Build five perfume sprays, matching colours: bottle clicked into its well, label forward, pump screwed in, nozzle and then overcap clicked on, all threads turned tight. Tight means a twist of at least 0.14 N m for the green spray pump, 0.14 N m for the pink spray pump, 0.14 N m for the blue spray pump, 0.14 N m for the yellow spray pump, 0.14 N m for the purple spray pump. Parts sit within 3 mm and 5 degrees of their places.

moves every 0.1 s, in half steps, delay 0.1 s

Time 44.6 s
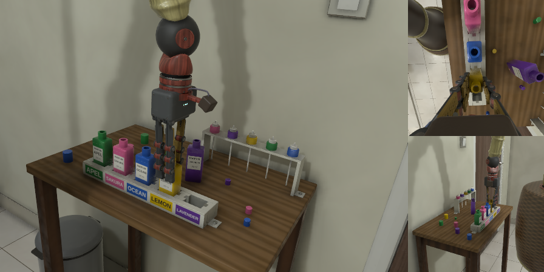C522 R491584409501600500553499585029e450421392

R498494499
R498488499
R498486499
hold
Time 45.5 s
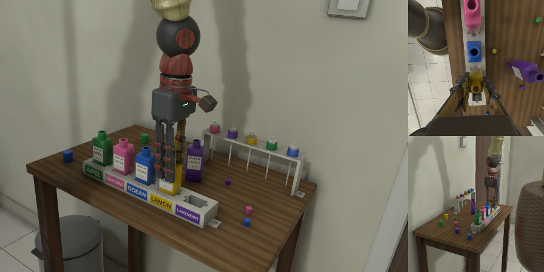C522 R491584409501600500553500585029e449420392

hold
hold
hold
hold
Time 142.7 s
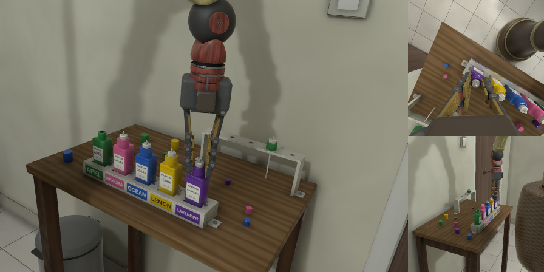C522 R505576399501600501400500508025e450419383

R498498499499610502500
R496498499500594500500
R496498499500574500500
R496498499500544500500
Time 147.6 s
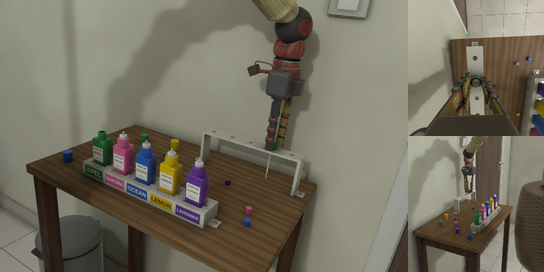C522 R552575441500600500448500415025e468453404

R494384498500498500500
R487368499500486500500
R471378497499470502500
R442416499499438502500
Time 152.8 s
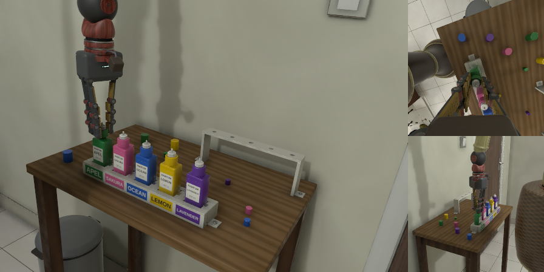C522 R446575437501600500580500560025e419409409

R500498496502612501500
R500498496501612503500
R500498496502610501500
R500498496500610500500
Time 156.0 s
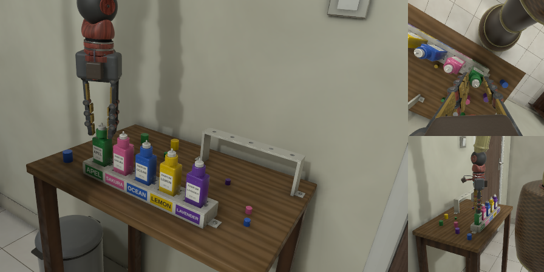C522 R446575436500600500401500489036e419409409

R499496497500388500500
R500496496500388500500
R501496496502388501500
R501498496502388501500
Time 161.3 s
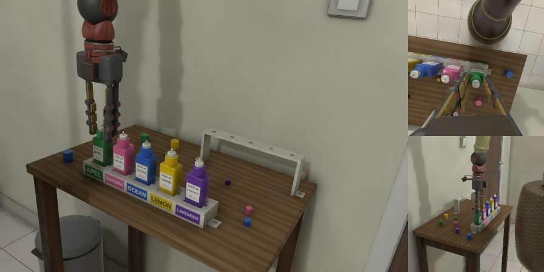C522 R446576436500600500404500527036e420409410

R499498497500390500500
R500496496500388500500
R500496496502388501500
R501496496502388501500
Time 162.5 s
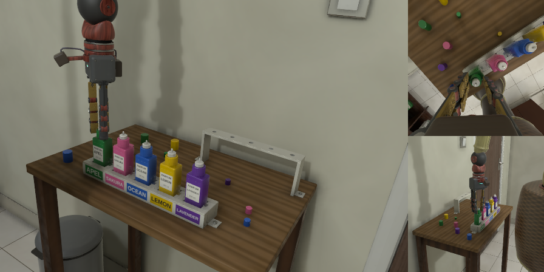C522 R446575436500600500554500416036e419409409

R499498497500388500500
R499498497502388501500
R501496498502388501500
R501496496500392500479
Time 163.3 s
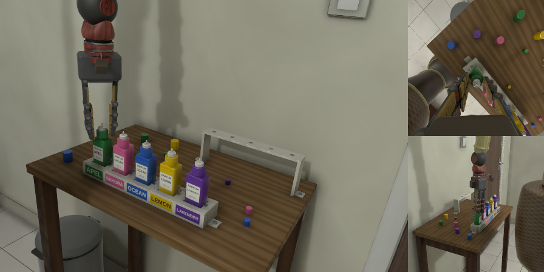C522 R446575436500600500591500541035e419409409

R501498498500526500500
R501498498500554500500
R499498497500582500500
R499498497500602500500
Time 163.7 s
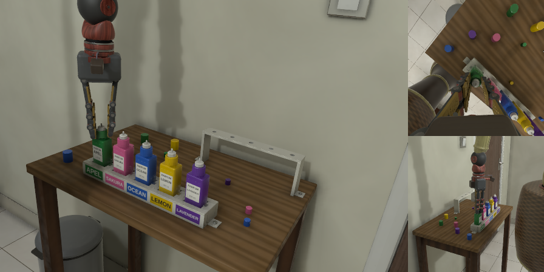C522 R446575436500600500598500519025e419409409

R500498496502610501500
R500498496502612501500
R500498496500614500500
R499498497500612500500
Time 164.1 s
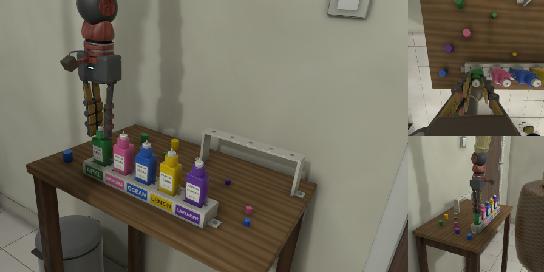C522 R446576436500600501582500443025e419409409

R499498497500612500500
R500498496500612500500
R500498496499612502500
R500498496499612502500
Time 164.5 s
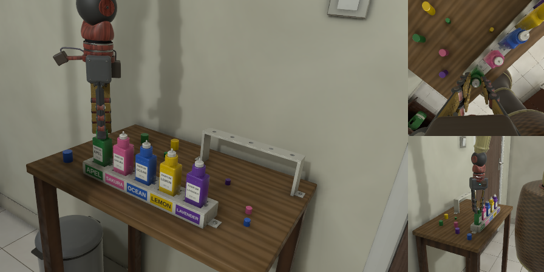C522 R446576436501600501515501401025e419409409

R500498496499612502500
R500498496500614500500
R499498497500614500500
R499498497497612501500
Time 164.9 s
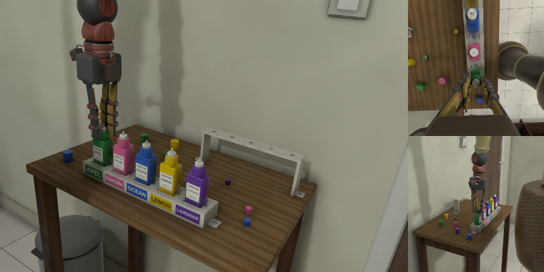C522 R446576436501600501439501421025e420409409

R499498497499612502500
R500498496499612502500
R498498495500612500500
R498498495499610502500
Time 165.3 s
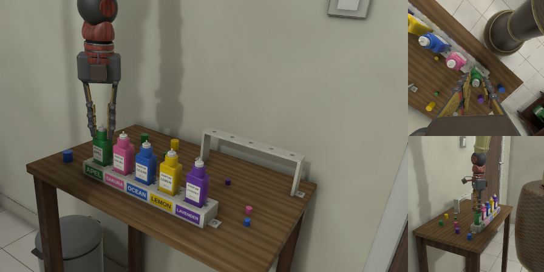C522 R446576436500600501401500489025e420409410

R497498497499596502500
R501498498500576500500
R500498496500544500500
hold
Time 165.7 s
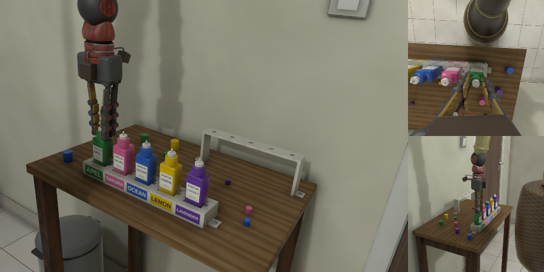C522 R446576437500600500412500547025e420409410

R498498495500506500500
hold
hold
R498498495500502500514
hold
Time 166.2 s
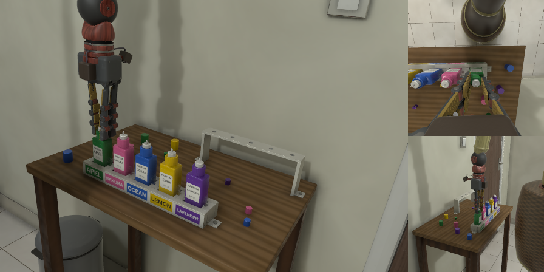C522 R446576437500600501414500550025e420409410

hold
hold
R503496499500502500500
hold
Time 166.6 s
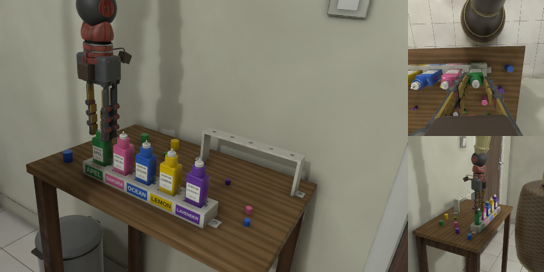C522 R445576436500600500414500551039e420409410

R501492498
R499476497
R501452496500498500500
R515422489500494500500
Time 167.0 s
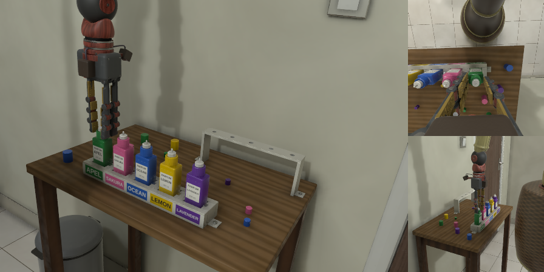C522 R446573436500600500414500551039e419408409

R536410475500488500500
R569440456500478500500
R598482438499468502500
R615510432499462502500
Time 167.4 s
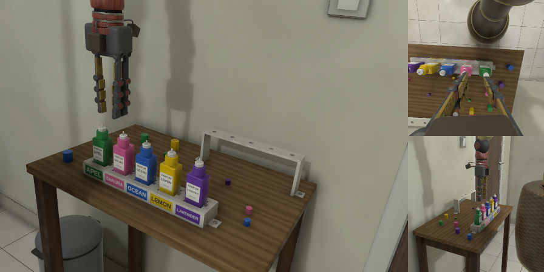C522 R455560430501600501409500541039e416398399

R612520435498462499500
R576528450499474497500
R538532470499486497500
R510522485499494497500
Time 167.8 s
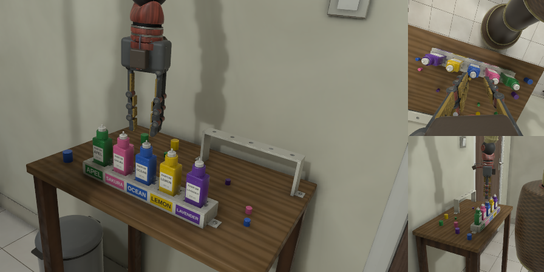C522 R475565419499600501402499520039e429403393

hold
R498498499
hold
hold
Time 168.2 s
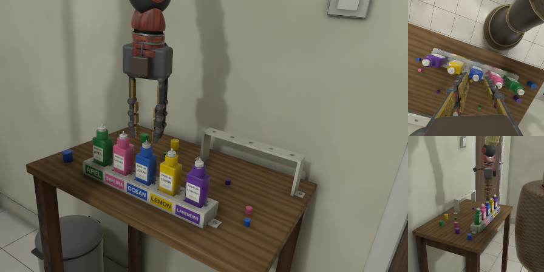C522 R475567418500600500402500519039e432406393

hold
R498498499
R498498499
R498498499
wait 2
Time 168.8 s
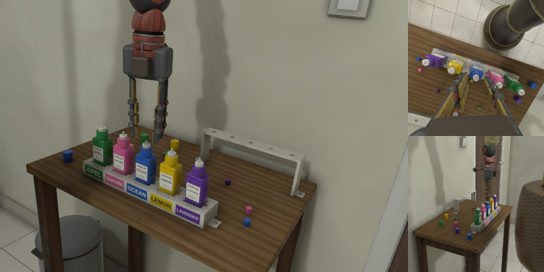C522 R476567418500600500402500519039e432406394

R498514499
R498530499
R499540497
R501536498500500500476
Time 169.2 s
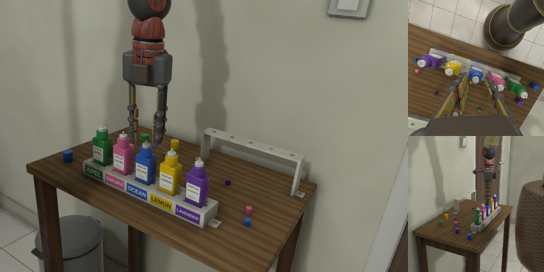C522 R475571418500600500402500519039e434408395

R499524497
R496508499
hold
hold
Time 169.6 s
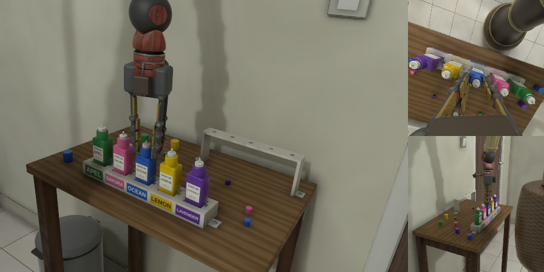C522 R476576418500600500402500519032e437412396

hold
hold
hold
hold
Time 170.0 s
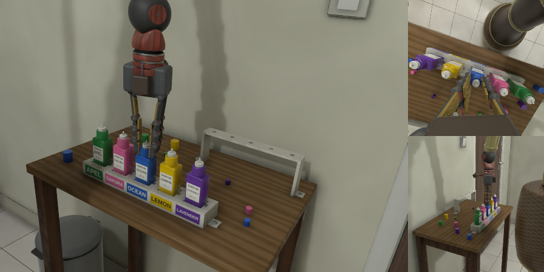C522 R476576418500600500402500519025e437412396

R499498497500516500500
R499498497500536500500
R499498497500562500500
R499498497501578498500
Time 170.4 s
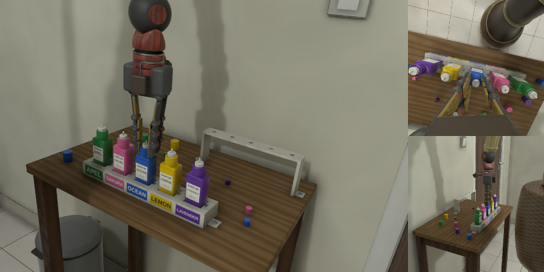C522 R476576418500600500406500534025e437412396

R499498497501572498500
R499498497500554500500
R499498497500530500500
R497498497500514500500
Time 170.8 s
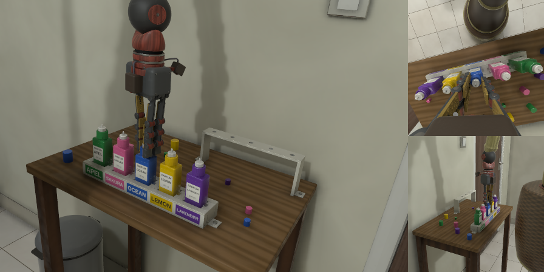C522 R476576418500600500429500570025e437412396

hold
hold
R497498497500510500500
R497498497500518500500
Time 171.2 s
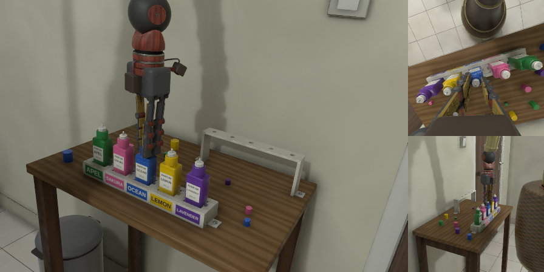C522 R476576418500600501431500573025e437412396

R497498497500516500500
hold
R499498497498504499500
hold
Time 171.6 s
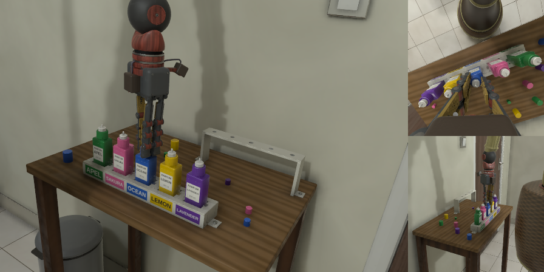C522 R476576418500600501437499578025e437412396

hold
R499498497498502499514
hold
hold
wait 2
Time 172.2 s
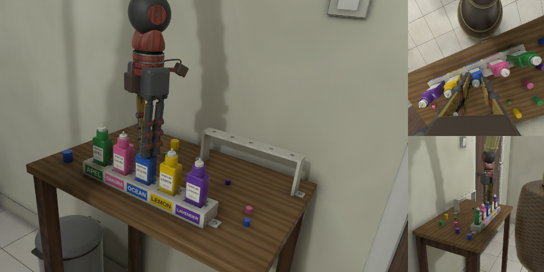C522 R476576418500600500438500578027e437412396

hold
R498494499
R498476499
R502454501500498500489
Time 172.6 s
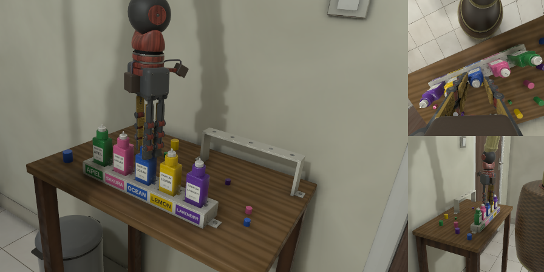C522 R476576418500600500438500578039e437412396

R519442505502494501500
R541450512500486500500
R576486526500474500500
R600528535500466500500
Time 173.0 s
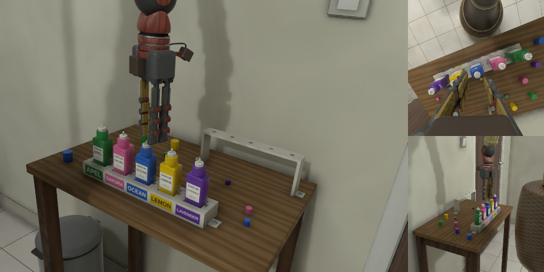C522 R480566419501600500434500575038e434407394

R614552539500462500500
R616554539500460500500
R614550539501460498500
R610550537501460496500
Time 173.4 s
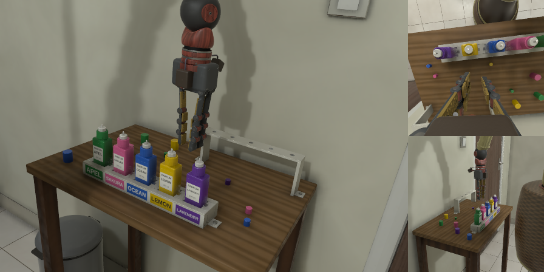C522 R502575427499600499417500555028e448421399

R599562533501464496500
R581574528503470497500
R549570517503480499500
R521554506
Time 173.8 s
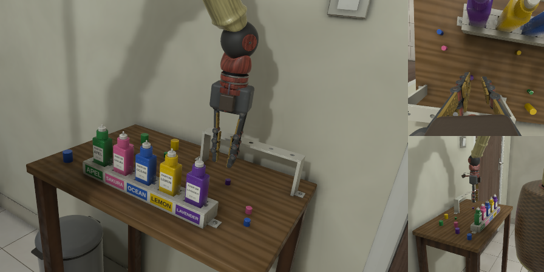C522 R524588434499600500405499532028e460442404

R502528501501498496500
hold
hold
hold
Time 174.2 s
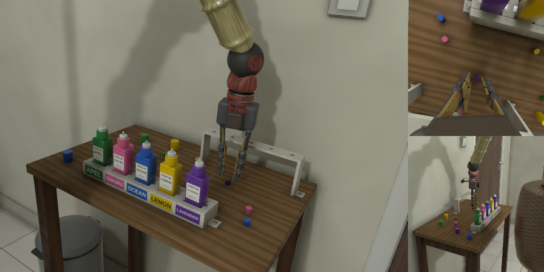C522 R527596435500600500404500528028e463449404

hold
hold
hold
hold
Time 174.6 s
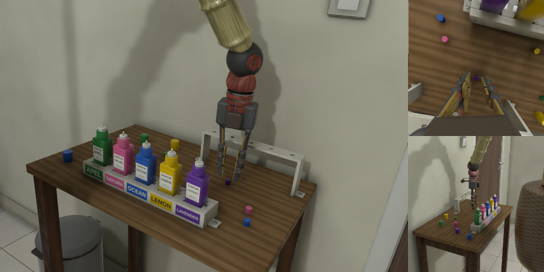C522 R527596435500600500404500528028e463449404

hold
R497506501
R497518501
R497526501
R499522502500500500479
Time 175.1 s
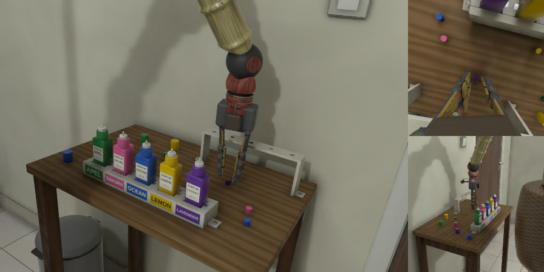C522 R527598435500600500404500529028e463451405

R499512502
R496504499
hold
hold
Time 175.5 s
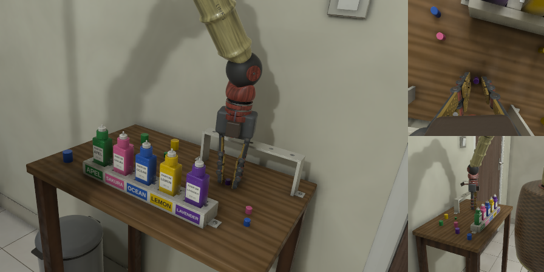C522 R527602436500600500404500528028e464454405

hold
hold
hold
hold
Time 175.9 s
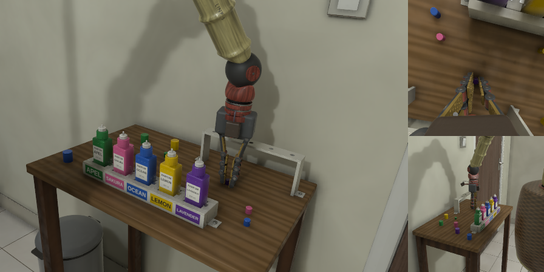C522 R527602436500600500404500529012e464454405

hold
hold
hold
R496496499
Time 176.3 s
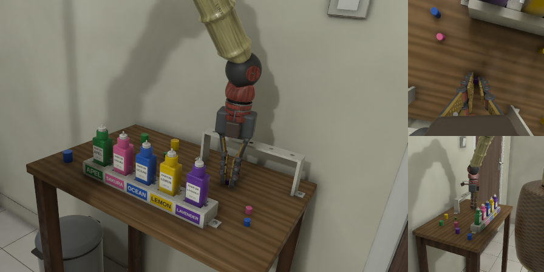C522 R527602436500600500404500529012e464454405

hold
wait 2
R494484493
R488470482
R475446460
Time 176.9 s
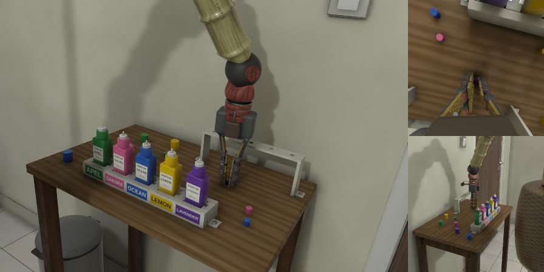C522 R526601435500600500404500529011e464453405

R463428440
R456414427
R454410421
R454412421497500501500
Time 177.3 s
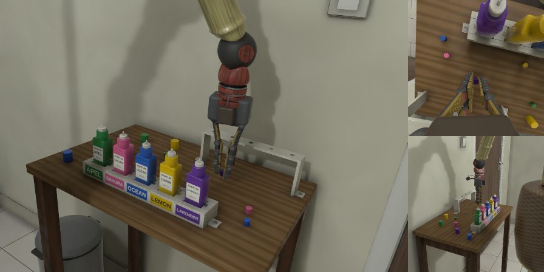C522 R520588424501600501404500528011e459437398

R454414421
R455414424
R457418429
R466434444
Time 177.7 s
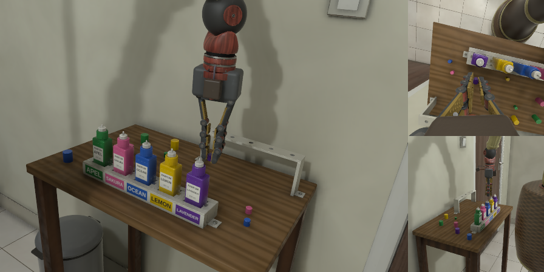C522 R510571408501600501404501528011e450418387

R476456463
R488478482
R495492496
hold
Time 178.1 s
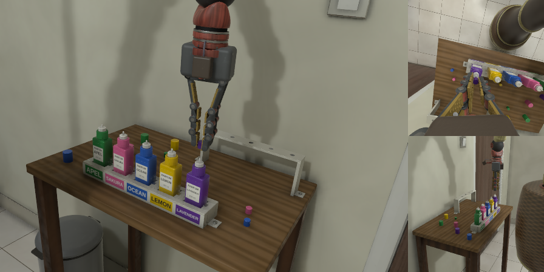C522 R505561399500600500404500529011e444409381

hold
R496506500
R496516500
R496522500
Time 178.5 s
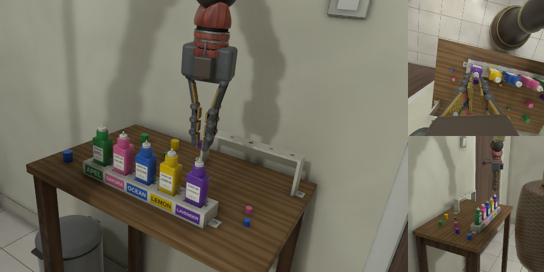C522 R505562400500600500404500528011e444410382

R497518501
R497514501501504498500
R496510500501512498500
R496506499500530500500
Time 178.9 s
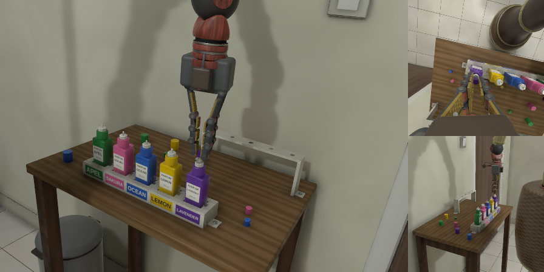C522 R505567400500600500404500529011e446413382

R496504499500546500500
R496506500500556500500
R494510500500560500500
R492516499500556500500
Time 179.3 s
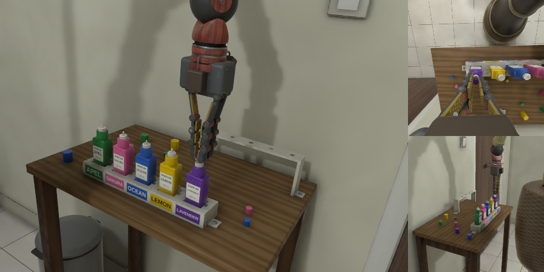C522 R505568400501600500417500556011e447413382

R490522498500546500500
R490524498499528502500
R490522498
R493514497
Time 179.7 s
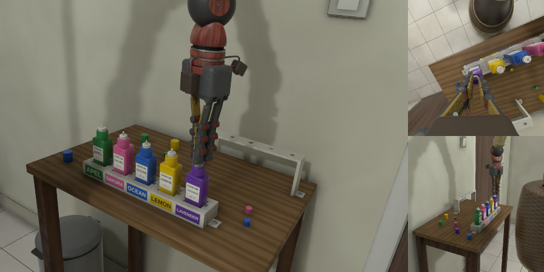C522 R505569400501600500439501579011e448414383

R496504499
R498502499
R496502499
hold
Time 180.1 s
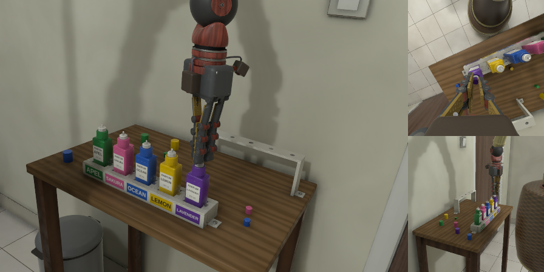C522 R506569400500600500439500580011e448414383

hold
R494502500500500500516
hold
hold
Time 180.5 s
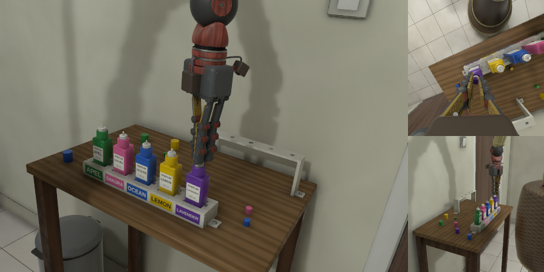C522 R505569400500600500439500580011e448414383

hold
R496498499
hold
hold
